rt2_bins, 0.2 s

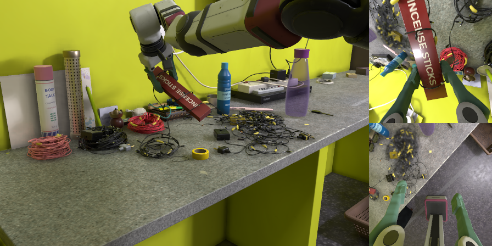R 620 -50 300, 22 12 -97, -31 -93 -18, 100. L 640 455 173, 52 -21 -83, -51 70 -50, 43. Camera -392 372 355, 96 3 -29, 3 -100 0

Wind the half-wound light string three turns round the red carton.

0 128 128 128 128 128 128 0 125 128 130 111 139 149 170
